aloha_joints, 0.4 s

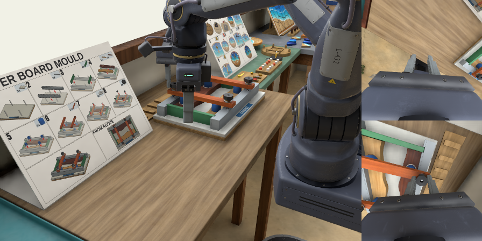R joints -16 53 10 67 -28 71 -76, 567 -34 107, 0 0 -100, 94 34 0, 29. L joints -74 -12 -70 116 -33 73 45, 331 299 192, 0 0 -100, 48 -88 0, 31. Torso joints 449. Base. Camera 5 891 515, 45 -77 -45, -86 -50 0
[-1.299, -0.211, -1.229, 2.021, -0.574, 1.273, 0.778, 0.28, -0.278, 0.932, 0.168, 1.165, -0.484, 1.232, -1.328, 0.26, 0.449, 0.000, 0.000, 0.000]

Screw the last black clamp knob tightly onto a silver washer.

[-1.299, -0.212, -1.228, 2.021, -0.575, 1.274, 0.779, 0.28, -0.372, 0.924, -0.013, 1.168, -0.338, 1.197, -0.535, 0.00, 0.449, 0.000, 0.000, 0.000]
